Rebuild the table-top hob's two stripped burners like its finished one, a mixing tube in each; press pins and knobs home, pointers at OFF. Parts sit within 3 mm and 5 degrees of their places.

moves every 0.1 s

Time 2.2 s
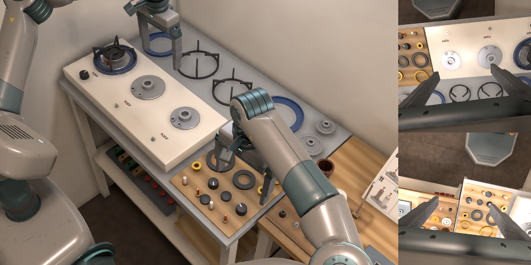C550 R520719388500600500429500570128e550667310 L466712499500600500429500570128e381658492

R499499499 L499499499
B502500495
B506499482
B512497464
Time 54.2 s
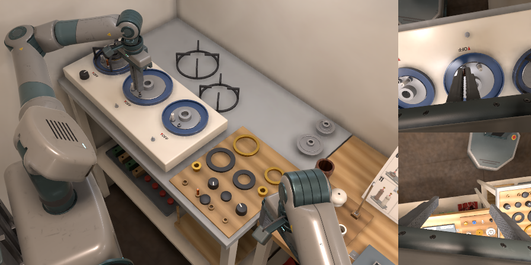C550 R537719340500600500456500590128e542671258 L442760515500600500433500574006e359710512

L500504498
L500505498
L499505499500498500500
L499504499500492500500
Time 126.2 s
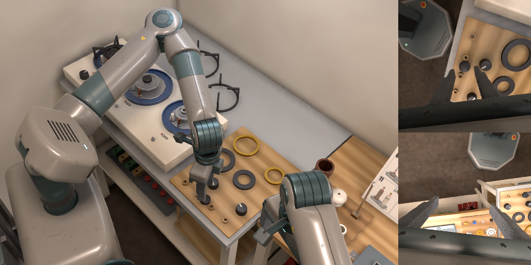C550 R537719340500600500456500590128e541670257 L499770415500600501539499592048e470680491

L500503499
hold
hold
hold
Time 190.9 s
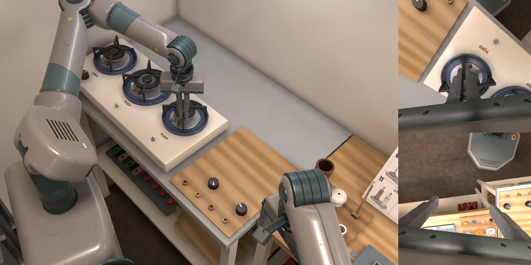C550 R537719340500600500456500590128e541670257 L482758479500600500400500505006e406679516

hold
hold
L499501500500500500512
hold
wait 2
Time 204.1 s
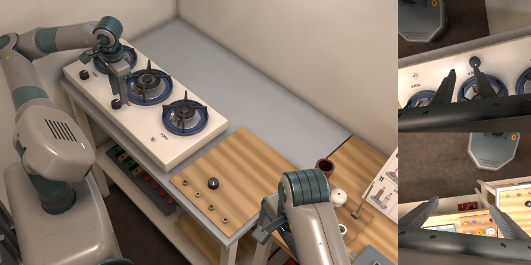C550 R537719340500600500456500590128e541670258 L431754496498600500443499582044e349713507

L556490448500526504500
L558494445499527504504e586456529
L558495445499527504500e593455522
L558494445499527503500e598456513
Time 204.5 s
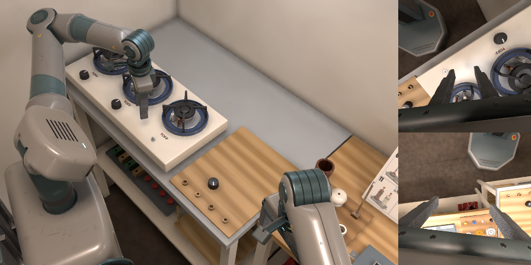C550 R537719340500600500456500590128e541670258 L450752478493600502472496596048e378698518

L558494445499527503500e601458504
L559494444499527503500e604463495
L559494445499527503500e603469487
L559495445499527503500e601473478
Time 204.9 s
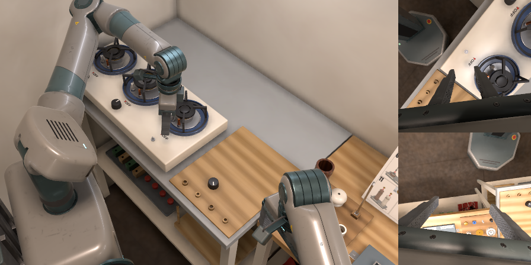C550 R537719340500600500456500590128e541670258 L471750460489599504504496600048e413685517

L559495445498527503500
L560495445498527503500
L560496445499527503500e589489459
L558500447499527503500e583495455
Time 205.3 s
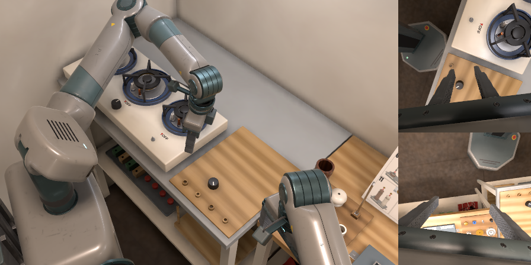C550 R537719340500600500456500590128e541670258 L491748441486599507535498594048e446678506

L550513455499524503500e569505460
L539527465499519502500e554517469
L525541478e537526481
L513548489499505499500e523530491
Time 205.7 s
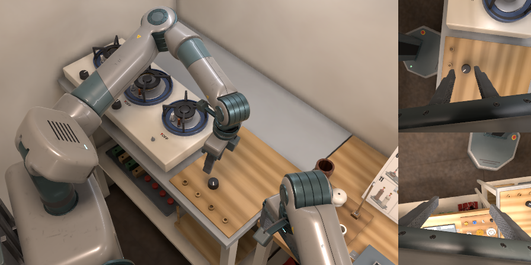C550 R538719340500600500456500590128e541670257 L504758429484598510554500584048e467681494

L505548497
L501540500
L500526500500500499500
hold
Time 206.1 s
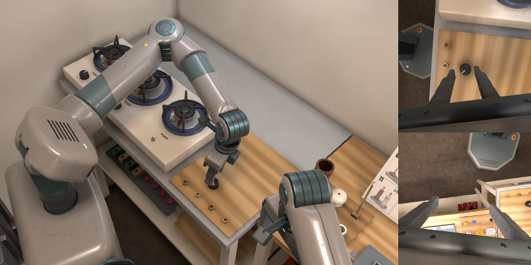C550 R537719340500600500456500590128e541670257 L505771429485598509554500584048e470690493

hold
hold
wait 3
L498499501
L498499502
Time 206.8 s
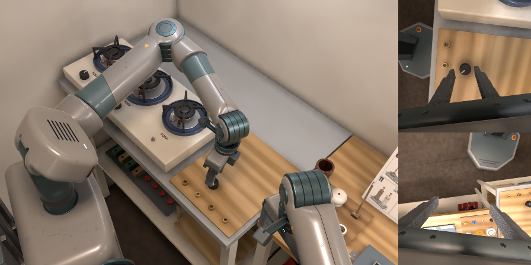C550 R537719340500600500456500590128e541670257 L505771429485598510554500584048e471691493

hold
hold
hold
L498510500
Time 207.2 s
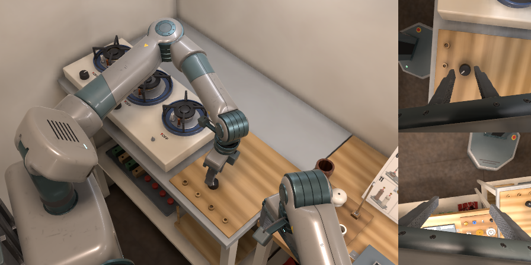C550 R537719340500600500456500590128e541670257 L505771429485598510554500584048e470691494

L498521500
L498528500
L499526500
L499517500
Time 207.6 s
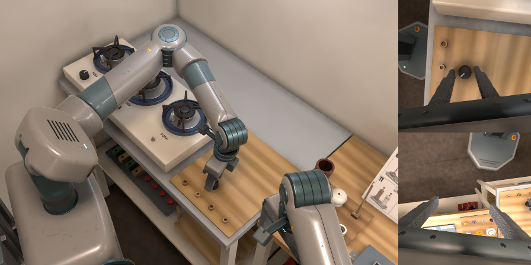C550 R537719340500600500456500590128e541670257 L505780429485598510554500584048e471696494

L499508500
hold
hold
L499500500500500500460
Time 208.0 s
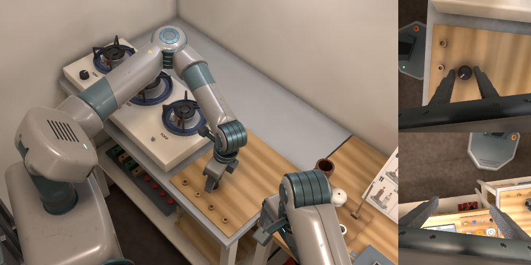C550 R537719340500600500456500590128e541670257 L505781429485598510554500584048e472698494

L499500500500500500460
L499499500500500500460
L499499500500500500490
L499499500500500500490
L499499500500500500490
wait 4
L499484501e498488500
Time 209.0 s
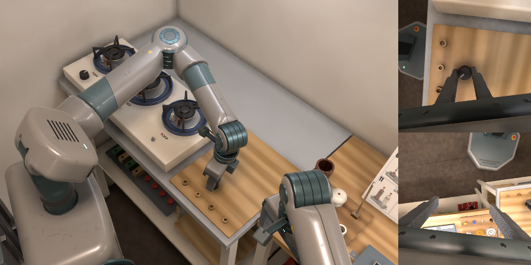C550 R537719340500600500456500590128e541670257 L505781429485598510554500584032e472698494

L497470502500498499500e493480503
L487460509500485499500e480474512
L474462517500469500500e466477522
L461471526500452500500e450482532
